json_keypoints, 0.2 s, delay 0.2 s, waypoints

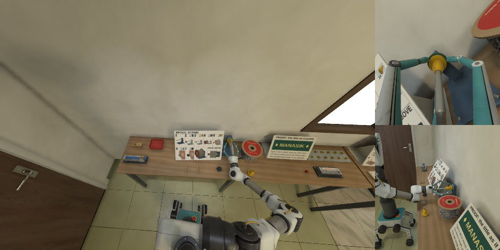R 685 -300 896, 100 8 -3, -2 -18 -98, 56, tips 0 -34 199, 30 17 199, -30 17 199. Base. Camera 67 1 1906, 60 9 -79, 14 -99 -1
{"arm": {"points": [565.9, -309.9, 899.8, 686.1, -293.3, 933.0, 684.7, -306.5, 858.4], "thumb": [0.0, -33.7, 199.5], "index": [30.0, 17.2, 199.3], "middle": [-29.9, 17.3, 199.5]}, "base": [0.0, 0.0, 0.000]}

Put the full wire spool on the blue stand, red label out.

{"arm": {"points": [560.5, -310.4, 899.6, 680.7, -293.6, 933.9, 679.3, -307.2, 857.2], "thumb": [0.0, -36.6, 199.5], "index": [32.3, 18.6, 199.3], "middle": [-32.3, 18.8, 199.5]}, "base": [0.0, -0.3, 0.000]}
